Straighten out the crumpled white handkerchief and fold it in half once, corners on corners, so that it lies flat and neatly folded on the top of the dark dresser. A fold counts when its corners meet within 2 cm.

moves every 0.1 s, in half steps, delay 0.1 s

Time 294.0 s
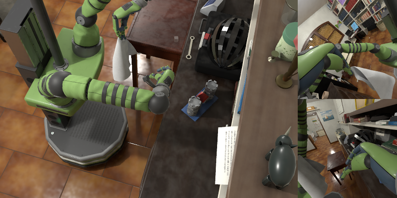C561 R512790438461570560578490562020t516516647i515568644m506534582e424766411 L479764467490593465588525540000t516468647i515457645m507463567e476764568

hold
hold
hold
hold
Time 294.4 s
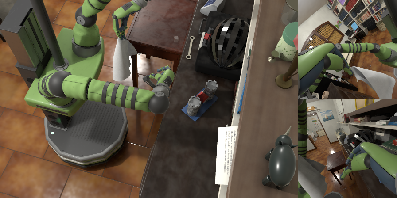C561 R512790438461570560578490562020t516516647i515568644m506534582e424766411 L479764467490593465588525540000t516468647i515457645m507463567e476764568

hold
hold
hold
hold
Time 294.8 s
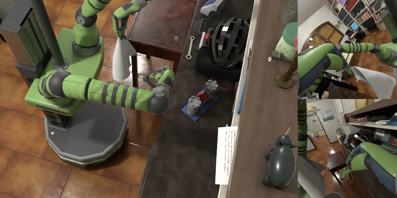C561 R512790438461570560578490562020t516516647i515568644m506534582e424766411 L479764467490593465588525540000t516468647i515457645m507463567e476764568

hold
hold
hold
hold
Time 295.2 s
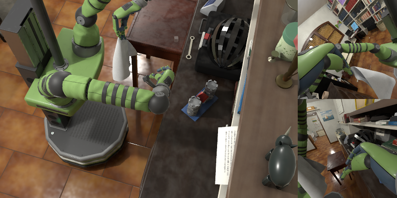C561 R512790438461570560578490562020t516516647i515568644m506534582e424766411 L479764467490593465588525540000t516468647i515457645m507463567e476764568

hold
hold
hold
hold
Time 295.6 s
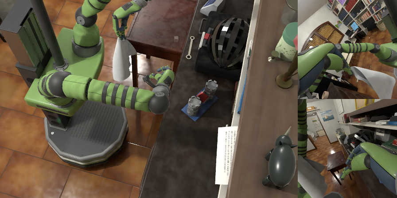C561 R512790438461570560578490562020t516516647i515568644m506534582e424766411 L479764467490593465588525540000t516468647i515457645m507463567e476764568

hold
hold
hold
hold
